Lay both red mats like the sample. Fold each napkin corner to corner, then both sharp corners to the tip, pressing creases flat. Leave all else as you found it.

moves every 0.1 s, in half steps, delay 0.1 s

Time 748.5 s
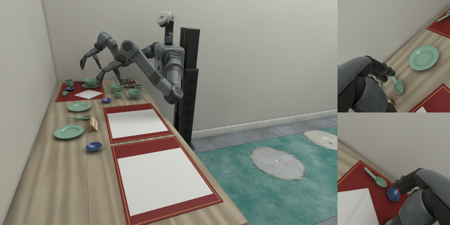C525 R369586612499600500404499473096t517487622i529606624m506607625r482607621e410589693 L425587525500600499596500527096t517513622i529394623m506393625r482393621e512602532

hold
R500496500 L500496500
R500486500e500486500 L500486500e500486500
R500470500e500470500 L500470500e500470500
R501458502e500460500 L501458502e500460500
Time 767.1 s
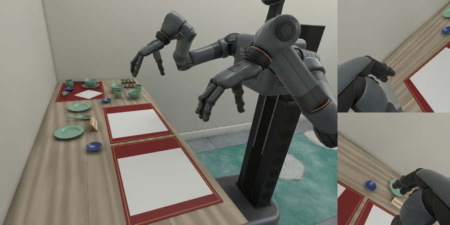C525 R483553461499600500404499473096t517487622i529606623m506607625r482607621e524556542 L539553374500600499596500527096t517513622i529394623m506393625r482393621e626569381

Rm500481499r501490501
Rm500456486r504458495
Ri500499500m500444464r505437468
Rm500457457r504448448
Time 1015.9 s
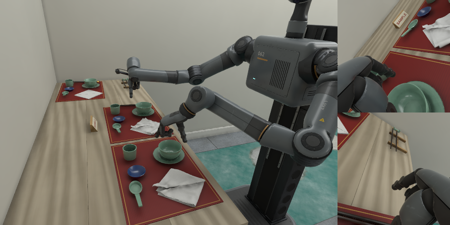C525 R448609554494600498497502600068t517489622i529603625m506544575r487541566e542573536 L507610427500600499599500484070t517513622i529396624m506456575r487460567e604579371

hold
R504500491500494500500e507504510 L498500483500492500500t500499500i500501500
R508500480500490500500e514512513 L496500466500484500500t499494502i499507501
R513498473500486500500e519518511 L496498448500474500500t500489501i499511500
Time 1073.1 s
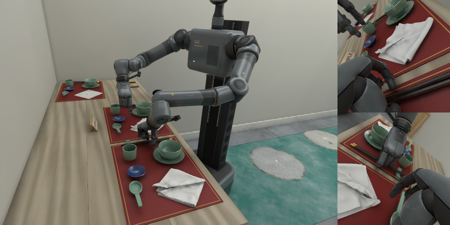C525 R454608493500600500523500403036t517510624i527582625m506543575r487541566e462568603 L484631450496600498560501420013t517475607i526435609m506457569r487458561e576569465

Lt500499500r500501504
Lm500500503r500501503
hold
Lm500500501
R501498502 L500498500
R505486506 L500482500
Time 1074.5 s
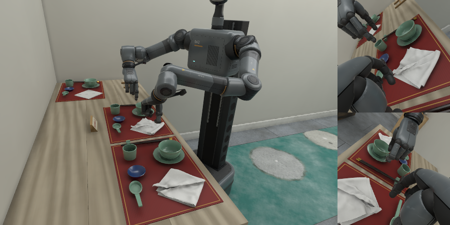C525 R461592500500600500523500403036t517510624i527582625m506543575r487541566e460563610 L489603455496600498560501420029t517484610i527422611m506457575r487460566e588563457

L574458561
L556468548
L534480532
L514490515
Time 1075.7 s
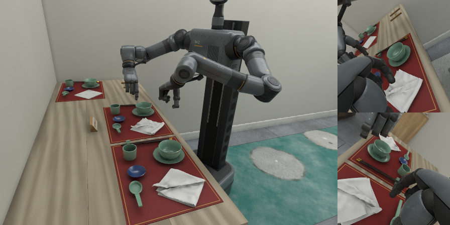C525 R461592500500600500523500403036t517510624i527582625m506543575r487541566e460563610 L506592470496600498560501420033t517488611i527420612m506457575r487460566e606563456

hold
hold
hold
hold
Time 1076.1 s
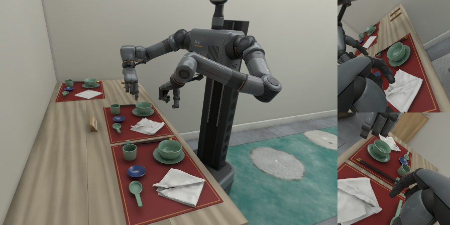C525 R461592500500600500523500403036t517510624i527582625m506543575r487541566e460563610 L506592470496600498560501420033t517488611i527420612m506457575r487460566e606563456

done
